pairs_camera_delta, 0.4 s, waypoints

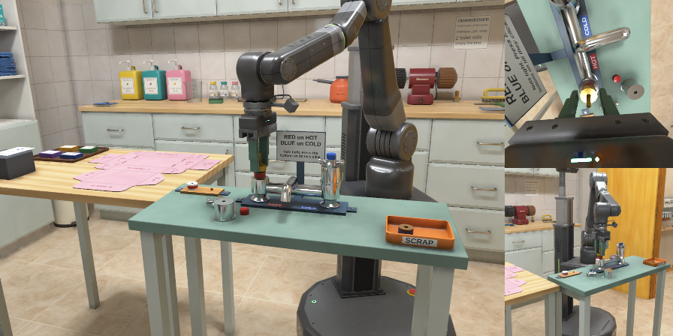R 17 -10 973, 3 96 27, -46 25 -85, 40. Camera 1175, -3 -96 -27

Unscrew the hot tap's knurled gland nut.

position x=+0 y=+0 z=+0 rotation rx=+1.4 ry=+51.9 rz=+14.6
